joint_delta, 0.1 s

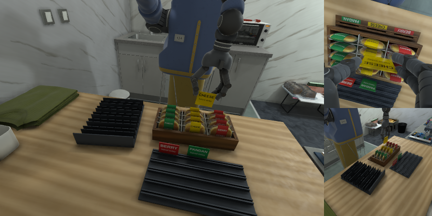R joints 123 1 -106 111 -68 25 91, 567 178 200, 3 -7 -100, -31 95 -8, 65, tips 0 -45 176, 15 37 178, -15 48 178. Torso joints 604. Base. Camera 1167 160 503, -79 -23 -57, -31 95 5

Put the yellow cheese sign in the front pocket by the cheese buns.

R492510503556501485537485t500507499i500500500m500490499 B500500500
